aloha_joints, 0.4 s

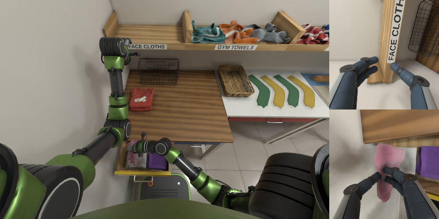R joints -49 -12 111 54 -46 115, 302 184 879, 12 52 -84, 6 -85 -52, 3, tips 0 -14 145, 12 6 147, -12 6 147. L joints -2 36 106 0 -105 1, 776 200 1238, 98 -2 -22, -22 0 -98, 26, tips 0 22 146, 12 -21 147, -12 -21 146. Torso joints 647. Base. Head 0 57. Camera 103 1 1639, 54 0 -84, 0 -100 0
[-0.034, 0.633, 1.853, -0.006, -1.834, 0.015, 0.21, 0.000, 0.022, 0.146, 0.012, -0.021, 0.147, -0.012, -0.021, 0.146, -0.854, -0.213, 1.942, 0.938, -0.806, 2.009, 0.02, 0.000, -0.014, 0.145, 0.012, 0.006, 0.147, -0.012, 0.006, 0.147, 0.647, 0.000, 0.000, 0.000, 0.000, 0.999]

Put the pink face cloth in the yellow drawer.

[-0.034, 0.633, 1.853, -0.005, -1.834, 0.015, 0.21, 0.000, 0.022, 0.146, 0.012, -0.021, 0.147, -0.012, -0.021, 0.147, -0.912, -0.168, 1.770, 1.015, -0.687, 1.899, 0.00, 0.000, 0.019, 0.127, 0.012, -0.021, 0.132, -0.012, -0.018, 0.133, 0.647, 0.000, 0.000, 0.000, 0.000, 0.998]
